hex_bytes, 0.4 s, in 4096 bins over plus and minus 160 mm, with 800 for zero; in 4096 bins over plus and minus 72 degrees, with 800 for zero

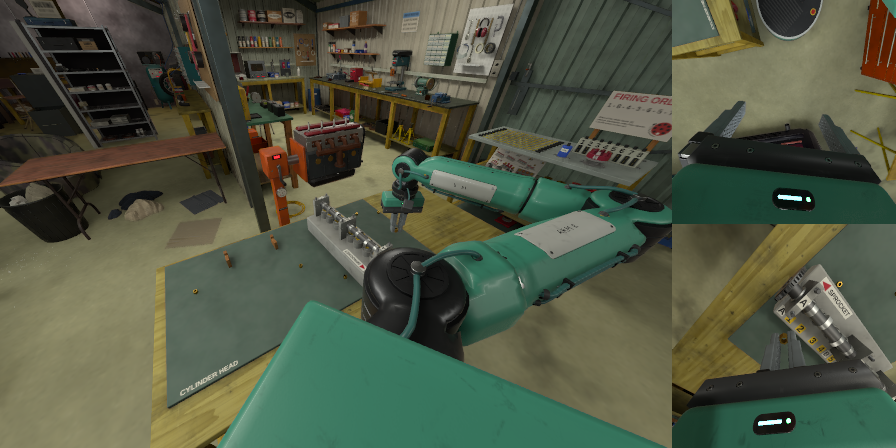R 190 447 546, 0 100 0, -100 0 -1, 11. L -420 92 -222, 1 100 0, 17 0 -98, 110. Base. Head -66 38. Camera 664, 0 62 78, 100 0 0

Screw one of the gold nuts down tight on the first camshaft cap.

8A08A18108037FF631FF7800800800800800800000800800800800800
